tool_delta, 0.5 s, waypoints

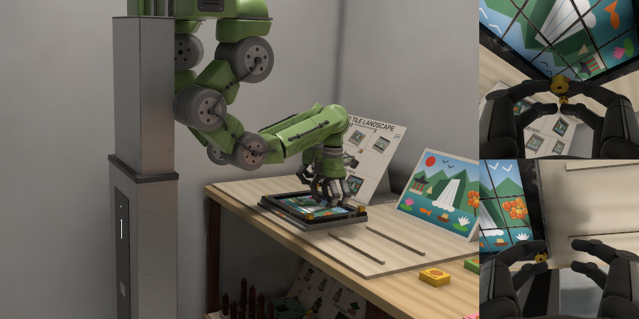R 273 488 1542, 0 100 0, 41 0 -91, 34, tips 19 -25 131, 18 25 131, -18 25 131, -18 -25 130. L 272 485 1785, 10 93 36, -97 2 24, 20, tips 19 18 130, 18 -18 130, -18 -9 127, -18 9 127. Base. Camera 581, 1 22 97, 100 -3 0

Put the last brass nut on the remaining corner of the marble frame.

R447468500500499454500t500500500i500500500m500500501r500500501 L514629494476499444486t500496498i500505498m500497502r500503502 B500500500
